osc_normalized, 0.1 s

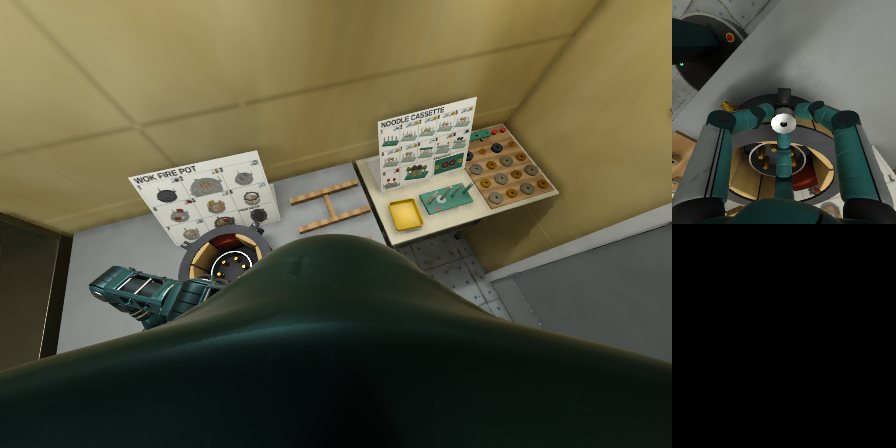R 140 450 136, 1 -1 -100, 79 61 0, 29, tips 0 -22 152, 21 12 152, -20 11 152. Base. Camera 89 1 911, 41 -1 -91, -2 -100 0

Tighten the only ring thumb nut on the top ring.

[0.000, 0.000, 0.000, 0.007, -0.003, -0.343, 0.86, 0.000, -0.017, 0.001, -0.007, -0.005, 0.001, -0.017, 0.013, 0.001, 0.000, 0.000, 0.000]
